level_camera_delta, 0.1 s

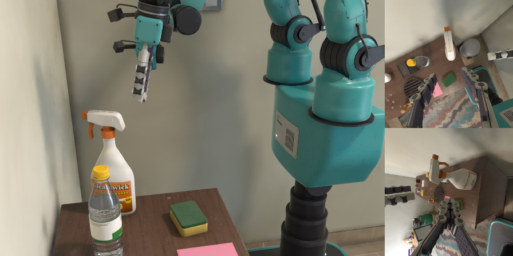R -132 350 1031, -5 61 -79, 1 79 61, 0. L -115 285 881, -20 98 1, 4 -1 100, 64. Camera 616, 0 39 92, 100 0 0

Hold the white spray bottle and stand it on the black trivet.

R492501493482504499500 L452507513499505505499
